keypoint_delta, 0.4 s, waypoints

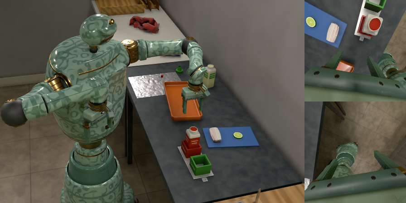R -175 927 1105, 0 100 0, -62 0 -79, 110. L 230 1026 1407, 2 100 -3, -95 1 -32, 74. Base. Camera 2053, 2 57 82, 100 -4 0

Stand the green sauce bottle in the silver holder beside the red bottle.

R500500500500500499500500499 L525497644498499496503499510 B500500500
